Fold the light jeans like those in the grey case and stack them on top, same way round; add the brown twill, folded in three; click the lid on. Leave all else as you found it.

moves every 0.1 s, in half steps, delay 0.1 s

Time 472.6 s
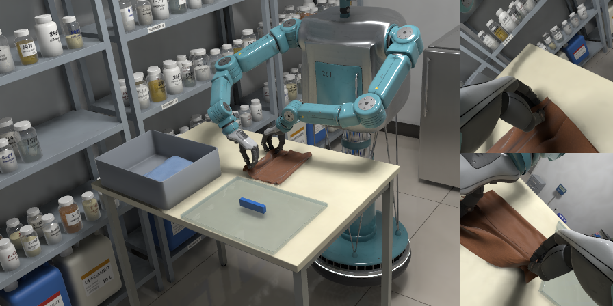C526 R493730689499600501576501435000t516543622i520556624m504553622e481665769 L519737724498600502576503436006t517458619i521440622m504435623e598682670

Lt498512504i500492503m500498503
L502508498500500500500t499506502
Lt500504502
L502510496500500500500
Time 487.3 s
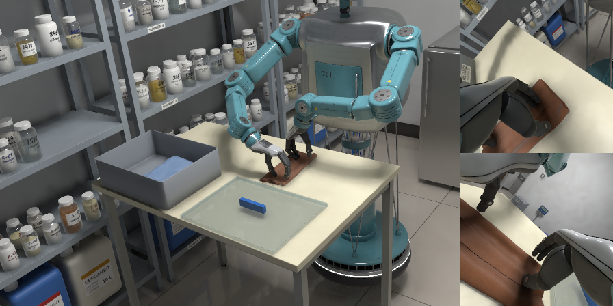C526 R520734672522596481573471439042t515518624i521575625m504575625e490678763 L543734704522596481573471439042t515482624i521424625m504425625e608672656

Rt500501500
R500500502502500502500t500502500i500498500m500498500 L498498500502500502500t500498500i500502500m500502500
R498496504t500504500i500497500 L496496502t500497500i500501500m500501500
R496494504504500504500t500502500i500498500m500498500e492484500 L496494504504500504500t501491499i499505500m500503499
R494492508506500506500t500503500i500498500e490480500 L494492504504500506500t500497500i500503500m500503500
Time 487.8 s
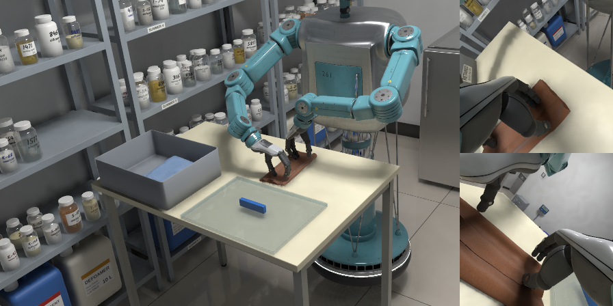C526 R520733673521596482574472438038t516520624i521573625m504574625e489677763 L543733704521596482574472438039t515480624i521425625m504426625e608672656

R492492508506500506500t500510498i500493499m500496499e488480502 L492492504506500506500t500496500i500503500
R492494510506500508500t499504500i500496500m500495500e490484502 L490494504506500508500t501488497i500508498m500505499
R492494510508500508500t500504499i500497499m500498499e490484502 L488496504508500508500t500498500i500504500m500504500
R492496512508500508500t501511497i500492498m500495499e492484502 L488498506508500508500t499499501m500504501
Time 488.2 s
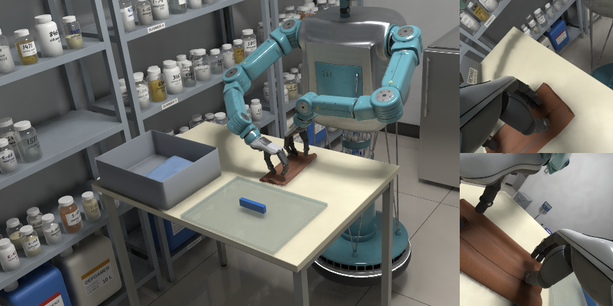C526 R518732675517598486575478437027t516527623i521568625m504570625e488674763 L541732705517598486575478437029t516474624i521430625m504430625e609672656

R492500512508500508500t500502500i500496500m500497500 L488500506508500508500t499502502i500501502m500503501
R492500512508500508500i500499501m500497501 L486500506508500510500t499499501i500503501m500504500
R492500512508500508500t499497502i500500501m500497501 L486502506508500510500t500496500i500504500m500505500
R492500510506500510500t499500501i500498500m500496500 L488502506506500508500t500494499i500504499m500503499
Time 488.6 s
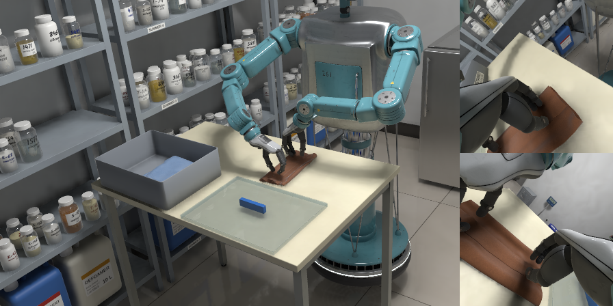C526 R516732678510599492576487436021t515530623i521565625m504566625e486670763 L538732706510599492576488436022t515471625i521434626m504435625e611675656

R494502510506500510500t500502501i500497500m500496500 L488502506506500508500t501489497i500507498m500504499
R494506510508500508500t500502500i500499500m500499500 L490504504508500510500t500499500i500501500m500501500
R494508508508500508500t501509498i500495499m500497499 L490508502508500510500t500497499i500502499m500502499
R496512506506500506500t500501500i500501500m499500500 L494512502506500508500t499504502i500499501m500500501
